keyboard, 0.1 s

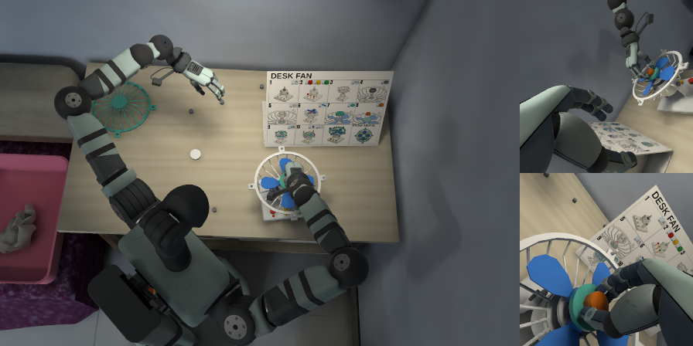R 164 1400 529, 0 100 1, -3 -1 100, 20, tips 19 23 104, 19 56 105, 4 54 105, -8 37 47. L -83 1267 753, 36 92 -15, -84 39 38, 53, tips 12 -6 104, 20 -72 105, 5 -72 105, -8 -34 55. Base. Camera 1580, 5 93 37, 100 -5 0

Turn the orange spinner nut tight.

R> q3 x15 thumb -2 0 1 L> x1
